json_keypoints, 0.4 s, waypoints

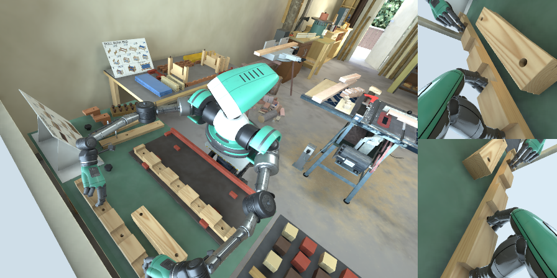R 721 -175 59, 36 0 -93, 1 100 0, 76, tips 16 2 125, 24 93 126, 6 93 125, -10 40 59, -21 40 53. L 722 245 61, 37 -1 -93, 2 100 0, 76, tips 15 -2 125, 24 -93 126, 7 -93 125, -10 -40 59, -21 -40 53. Base. Camera 833 403 849, -63 -43 -65, -67 73 16
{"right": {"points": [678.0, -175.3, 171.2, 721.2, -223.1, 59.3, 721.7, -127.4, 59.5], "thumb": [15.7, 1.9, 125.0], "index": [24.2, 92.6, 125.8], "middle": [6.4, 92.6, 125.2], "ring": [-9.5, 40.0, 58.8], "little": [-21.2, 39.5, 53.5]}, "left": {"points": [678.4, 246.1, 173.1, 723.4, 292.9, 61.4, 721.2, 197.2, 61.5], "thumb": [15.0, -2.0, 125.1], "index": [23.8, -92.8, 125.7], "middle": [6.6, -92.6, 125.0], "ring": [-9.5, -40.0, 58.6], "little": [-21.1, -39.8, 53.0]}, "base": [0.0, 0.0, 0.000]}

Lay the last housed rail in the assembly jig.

{"right": {"points": [634.8, -143.0, 223.9, 678.2, -183.1, 112.0, 678.8, -102.4, 112.3], "thumb": [18.2, 44.5, 118.9], "index": [22.8, 71.8, 125.8], "middle": [6.2, 71.5, 122.3], "ring": [-9.6, 40.6, 58.0], "little": [-21.0, 40.0, 52.7]}, "left": {"points": [622.9, 277.4, 226.7, 666.7, 316.5, 114.4, 665.4, 235.2, 115.0], "thumb": [17.5, -43.8, 119.3], "index": [22.8, -71.1, 124.9], "middle": [6.2, -73.1, 122.2], "ring": [-10.5, -41.7, 56.8], "little": [-21.0, -40.6, 51.9]}, "base": [0.0, 0.3, 0.000]}
